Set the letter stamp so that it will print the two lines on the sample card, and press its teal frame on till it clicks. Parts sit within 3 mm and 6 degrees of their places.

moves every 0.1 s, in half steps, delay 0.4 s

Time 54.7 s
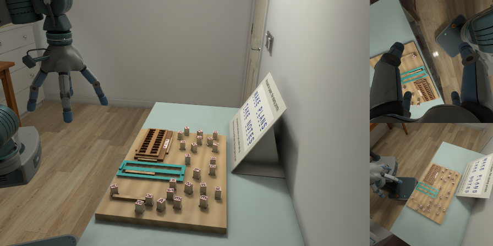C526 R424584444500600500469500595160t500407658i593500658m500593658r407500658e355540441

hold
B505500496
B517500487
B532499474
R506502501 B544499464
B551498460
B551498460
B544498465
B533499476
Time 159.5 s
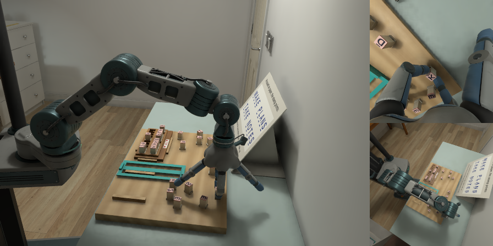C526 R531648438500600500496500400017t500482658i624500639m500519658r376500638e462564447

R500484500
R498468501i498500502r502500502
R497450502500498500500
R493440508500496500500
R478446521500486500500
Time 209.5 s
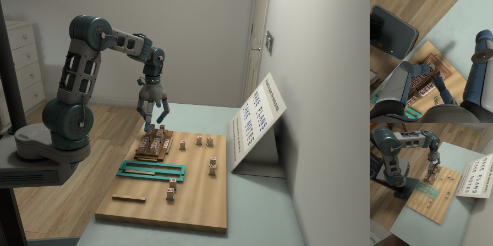C526 R475637536500600500600500492025t500478658i622500639m500522657r378500640e434545484

R634502455499478498500
R626504461500478497500
R612508466500482497500
R589512472500486497500
R560518483500490497500
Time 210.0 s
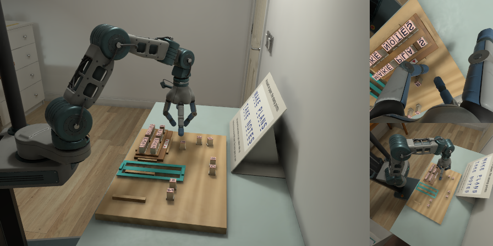C526 R506636526499600500599501510025t500478658i624500638m500522657r376500638e452554486

R531520492
R512516499499498498500
R503510500
hold
hold
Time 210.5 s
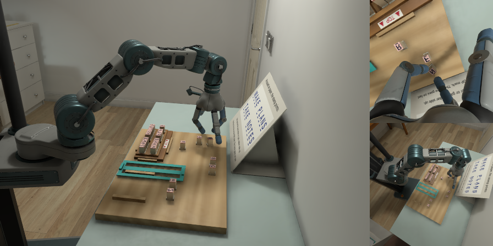C526 R530640518499600500597501524025t500478658i624500638m500522657r376500638e465564488

hold
hold
hold
R498502501t500501500m500499500
R498506501t500502499i499500501m500497499r501500501
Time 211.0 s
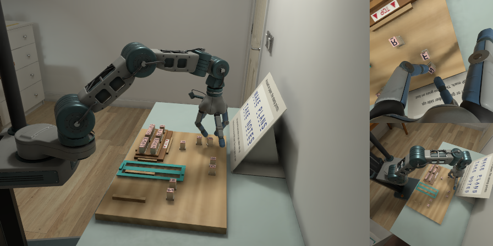C526 R530641518500600500597500524025t500478658i624500638m500522657r376500638e466564489

R498512501t500501500i500500499m500499500r500500499
R500518500i500500499
R500520500i501500499r499500499
R500520500
R499514498
R500510500t500505500m500495500
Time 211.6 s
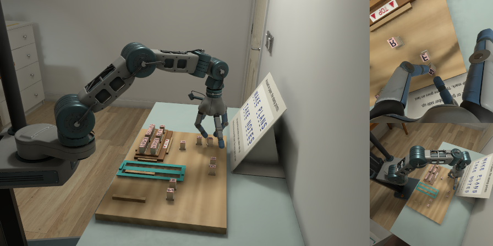C526 R530644518500600500597500524022t500479658i623500638m500521657r377500638e466565489

hold
Rt500506500m500495500
Rt500502499i499500501m500498499
R500498500i497500503r503500503
R500486500i495500504r505500504
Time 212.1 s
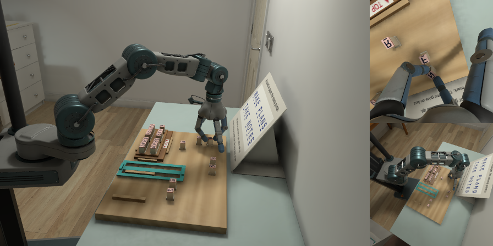C526 R530647518500600500597500524017t500482658i624500638m500518658r376500638e466566489

R500468500i496500503m500497498
R497450500500498500500i497500502r503500503
R496440501500492500500i498500502r502500502
R485446504500476500500e484486492
R475458506500460500500
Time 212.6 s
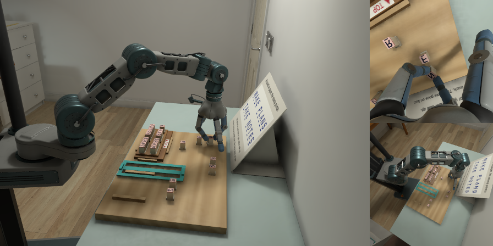C526 R530644518500600500597500524016t500483658i620500641m500518657r380500641e466565489

R462478509500438500500
R451494514500420500500
R443500517498410501500
R442498516498406501500
R442498516501406502500
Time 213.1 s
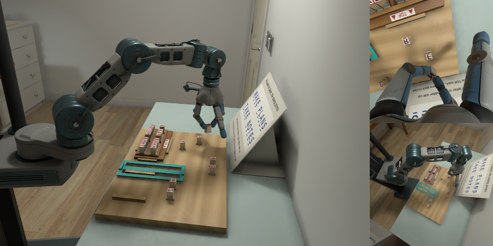C526 R525632519501600500586499552016t500483658i618500643m500518657r382500643e461560487

R441500514501406502500
R441500514498406501500e464490489
R440500517498406501500
R442500516498406501500
R442500516501406502500
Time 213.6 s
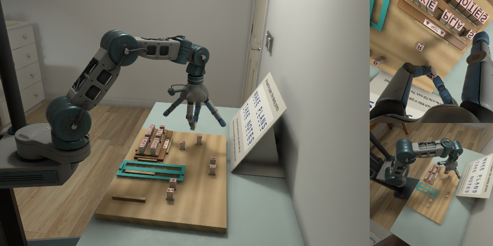C526 R510632523501600500517499598016t500483658i618500643m500518657r382500643e450554484

R443500517501404502500
R442500516500406500500
R444500515498408501500
R446500515498414501500
R458504511500430500500
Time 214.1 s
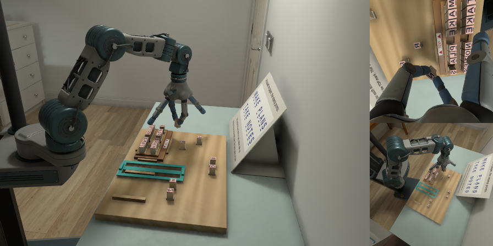C526 R494632528500600500435500576016t500483658i618500643m500518657r382500643e441550482

R469506508500450500500
R481504504501472502500
R491502502501488502500
hold
hold
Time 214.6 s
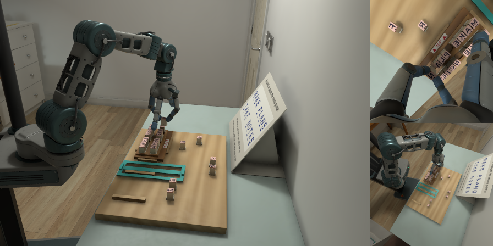C526 R482633531501600500401501517016t500483658i618500643m500518657r382500643e435547481

hold
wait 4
R501510502
R503520500
R502528499
R500530500
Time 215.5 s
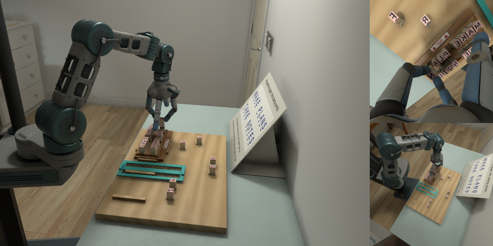C526 R481633531500600500401500512016t500483658i618500643m500518657r382500643e434547480

R500528500
R500526500e505514504
R500520500
R499514498
R500510500
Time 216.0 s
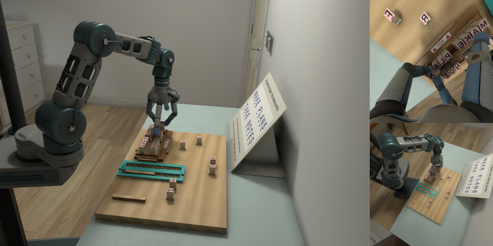C526 R481639532500600500401500512016t500483658i618500643m500518657r382500643e436549482

R503508500
hold
hold
R500500500
hold
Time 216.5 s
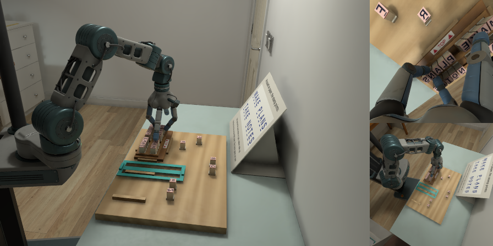C526 R481644532500600500401500512016t500483658i618500643m500518657r382500643e436550482

hold
Rm500499500
Rt500499500m500501500
R500496500t500498500m500502500
R500488500
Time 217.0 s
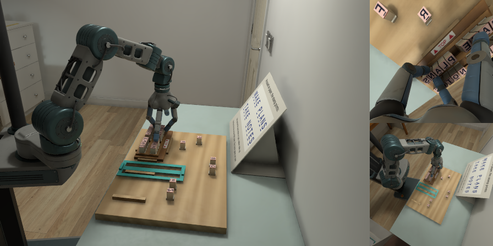C526 R481644532500600500401500512016t500483658i618500643m500518657r382500643e437551482

R500480500
R502472499t500497500i502500498m500502500r498500498
R498472491498510501500t500488500i504500496m500511500r496500496
R496476478500524500500t500476500i505500496m500523500r495500496
R493484458500544500500t500469500m500532500
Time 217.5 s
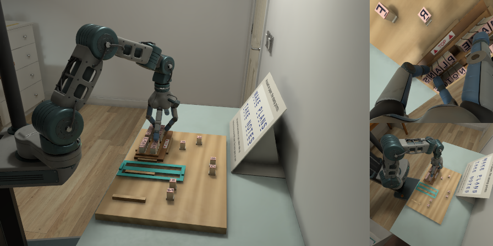C526 R481643532500600500401500512020t500481658i618500643m500520657r382500643e436550482

R491492434500568500500i502500498r498500498
R489498421498586501500i501500499r499500499
R487500412498596501500
R486500408500600500500
R485500406500600500500t500499500
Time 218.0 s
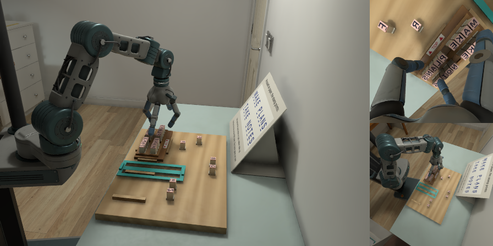C526 R480637525500600500406500535073t500453658i623500639m500545658r377500639e432546475

R485500406500600500500
R486500408498600501500e463494450
R488498407500600503500e465498453
R485498406501600502500
R487500412500596500500
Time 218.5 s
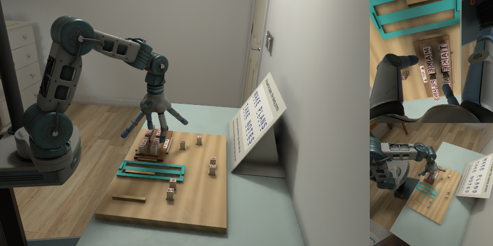C526 R477637501501600500469500595089t500446658i624500638m500554657r376500638e422542461

R489500421498586501500
R492500439498566501500
R495500459500544500500
R496500478500524500500
hold
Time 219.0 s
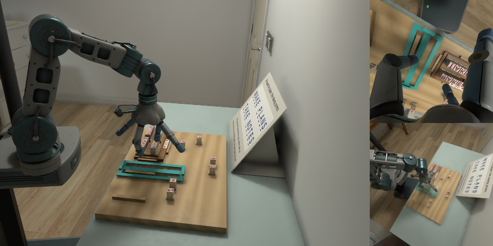C526 R473637477501600500556499583090t500445658i624500638m500554657r376500638e412541450

hold
R500500500
R500500500500500500500
hold
hold
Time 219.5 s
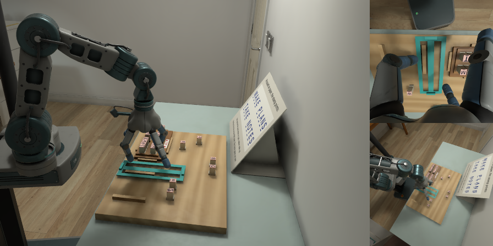C526 R472637470500600500577500563090t500445658i624500638m500554657r376500638e410540448

hold
Rt500494501i496500503m500506501r504500503
Rt500482503i487500510m500519503r513500510
Rt500471502i477500516m500531502r523500516
Rt500472499i475500515m500532499r525500515
Rt500479497i481500510m500522497r519500510
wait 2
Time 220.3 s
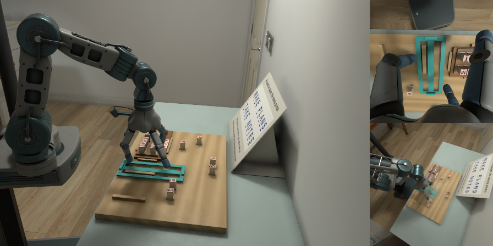C526 R472637470500600500577500563113t500433660i616500644m500565660r384500644e410540448

Rr502500501
Rt500506500i493500501m500495500r506500501
R499504498t500511500m500495500
R499510498t500507500m500495500r505500500
R499522496t500503500i496500500m500496500r504500500
R499528496t500503500i496500500m500496500r504500500
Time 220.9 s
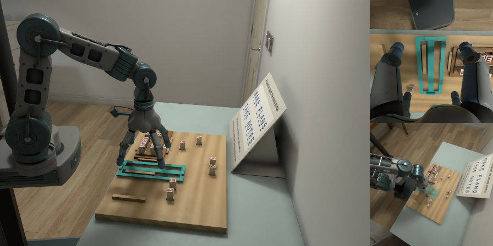C526 R472637470500600500577500563160t500407658i594500657m500592658r406500657e410540448

R499520498m500496500r504500500
Ri496500500m500496500r504500500
Rr504500499
Rt500502500i496500501m500496501r504500501
Rt500500499i499500499m500499499r501500499
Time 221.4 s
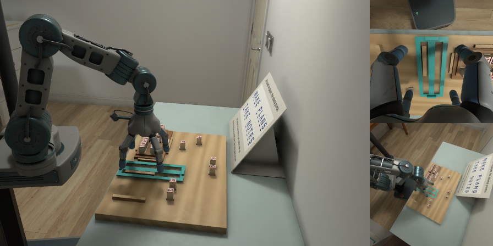C526 R472641469500600500577500563148t500418658i585500658m500584658r415500658e412541448

R500502500t500502500i496500501m500496501r504500501
R500518500t500499499i500500499m500501499r500500499
R500534500t500499500r499500500
R500540500i502500499
R499538498
R500528500
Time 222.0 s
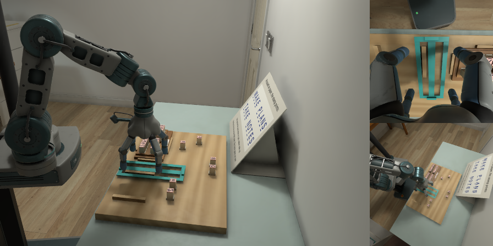C526 R472643469500600500577500563139t500420658i579500658m500579658r421500658e413541449

R500520500
R500514500
R500510500t500505500i495500500m500494500r504500500
hold
R501502502t500505500m500494500r505500500
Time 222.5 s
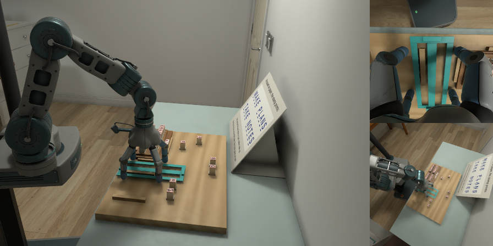C526 R472652469500600500577500563143t500419658i581500657m500581657r419500658e417543450

Rt500506500i494500500m500494500r505500500
R501502502500500500500t500506500i494500500m500494500r505500500
R498500501t500503500i494500500m500498500r506500500
R500496500t500503501i496500501m500495501r504500501
R500490500t500506501i491500501m500490501r508500501
R500482500t500508501i488500502m500486502r511500502
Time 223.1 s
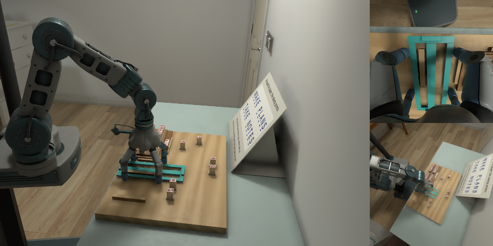C526 R472652469500600500577500563132t500424657i576500657m500575657r423500657e418543451

R500472500
R500462500m500488501
R500456503500498500500m500489501
R499454506500494500500
R502460516500482500500
R501468529498468501500
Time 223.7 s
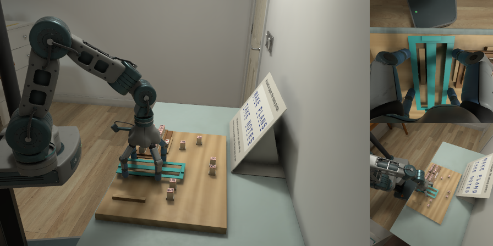C526 R472648469500600500577500563129t500425657i574500657m500573658r424500658e415542449

R502480543498452501500
R502490556500438500500
R502496563500430500500
R502498566500428500500
R502500566500428500500
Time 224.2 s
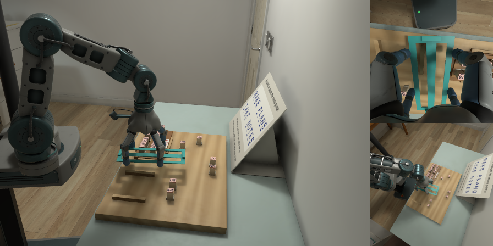C526 R472638474500600500565500576129t500425657i574500658m500573657r424500658e412540450

R503500565500428500500e522510526
R503500565500428500500
R501500564500428500500
R501500562500432500500
R502500556500438500500
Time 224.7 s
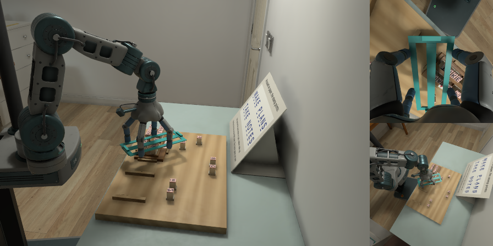C526 R472637490500600500506500600129t500425657i574500658m500573658r424500658e418541457

R502502543502452499500
R501508529502468499500
R501512514500484500500
R501514504
R500514500
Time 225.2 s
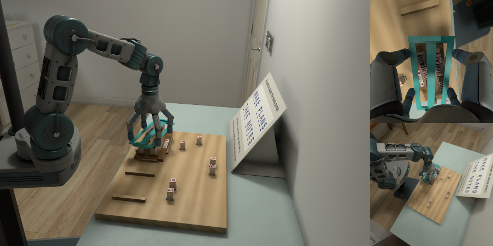C526 R473637506500600499447501585129t500425657i574500658m500573657r424500658e423543464

R499510498
hold
hold
R500500500
hold
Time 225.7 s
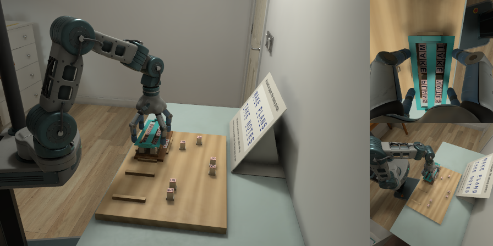C526 R473640509500600499438501578129t500425657i574500658m500573658r424500658e425543466

R500500500500498500500
hold
hold
R500500503
R498502504500498500500
R500504503
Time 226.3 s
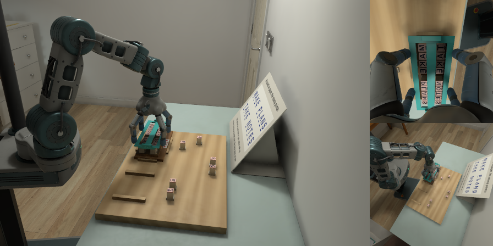C526 R473641509500600500437501578129t500425657i574500658m500573658r424500658e425543466

R500506500
R500506500
hold
R500504500
R499506498
R499508498
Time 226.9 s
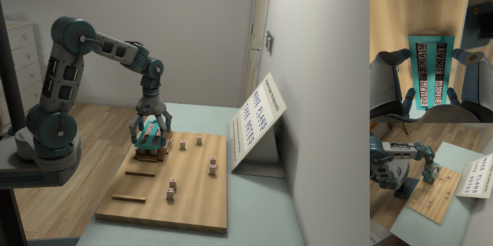C526 R473642509500600499437501577129t500425657i574500658m500573658r424500658e425544467

R500506500
hold
hold
R500500500
hold
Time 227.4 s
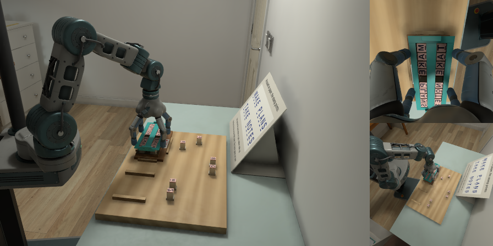C526 R473643509500600499437501577129t500425657i574500658m500573658r424500658e426544467

hold
R500506500
R500512500
R500516500
R500518500
R500514500
R500510500
R500506500
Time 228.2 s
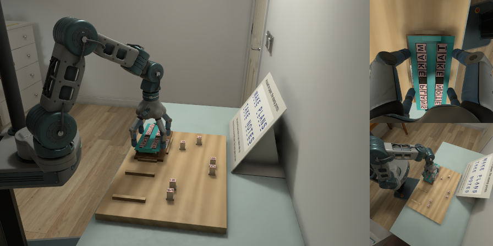C526 R473645509500600499437501577129t500425657i574500658m500573658r424500658e426544468

R500504500t500506501i492500501m499492501r508500501
Rt500502500i497500500m500497500r503500500
Rt500499500i501500500m500501500r499500500
Rt500497500i503500500m500503500r497500500
Rt500495500i505500500m500505500r495500500
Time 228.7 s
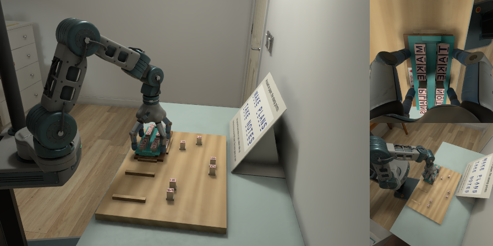C526 R473648509500600499437501577129t500425657i575500658m500573657r424500658e427545469

Rt500495500i505500500m500506500r494500500
Ri503500500m500504500r497500500
Rt500499500r501500500
R498498501r502500500
R499492506
R501484512
R503484518
R502488523
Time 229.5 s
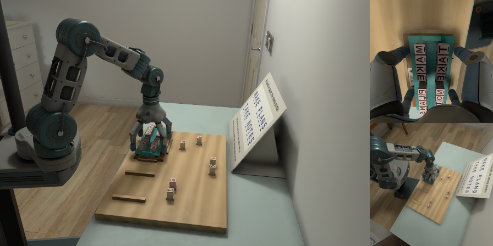C526 R473648509500600500437501577142t500419657i581500657m500581657r419500657e427545469

R503492520
R502498516
hold
hold
hold
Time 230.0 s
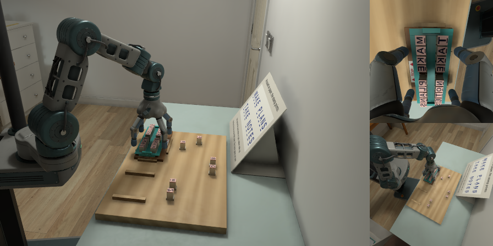C526 R473645514500600500437501577142t500419657i581500657m500581657r420500657e428545471

Rt500507500i494500500m500494500r506500500
Rt500513500i488500500m500488500r512500500
Rt500513500i488500500m500488500r512500500
Rt500513500i488500500m500488500r512500500
Rt500506500i495500500m500490500r505500500
Rt500505500i495500500m500495500r505500500
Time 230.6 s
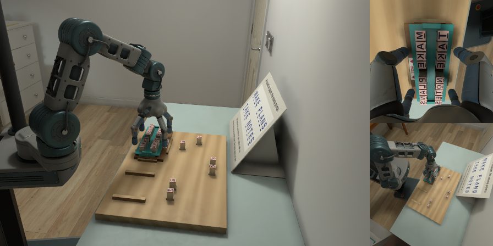C526 R473645515500600500437501577131t500426657i576500657m500576657r425500658e428545471

Rt500501500i499500500m500499500r501500500
Rt500507500i490500500m500492500r510500500
Rt500501500i496500500m500498500r503500500
R500502500t500506500i490500500m500490500r510500500
R500508500t500498500i501500500m500502500r499500500
R500512500r498500500
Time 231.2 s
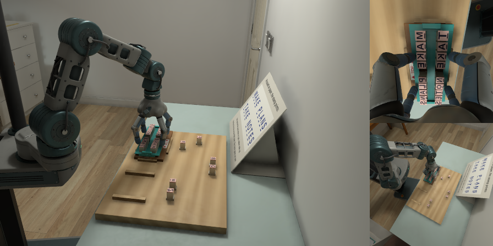C526 R473645515500600500437501577106t500438657i565500657m500563657r436500658e428545471

R500512500t500496500
R500516500m500505500r496500500
R500520500i503500500m500506500r495500500
R500524500
R500526500m500507500r494500500
